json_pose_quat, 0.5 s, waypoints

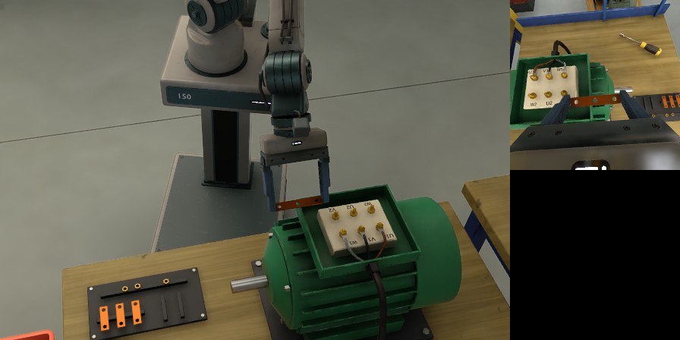R 639 231 308, 54 18 -82, 32 -95 1, 87. Camera 1323 197 1128, -67 -4 -74, -9 100 3
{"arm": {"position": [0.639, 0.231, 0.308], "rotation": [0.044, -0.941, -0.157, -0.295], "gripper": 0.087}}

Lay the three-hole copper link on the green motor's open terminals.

{"arm": {"position": [0.614, 0.320, 0.310], "gripper": 0.077}}
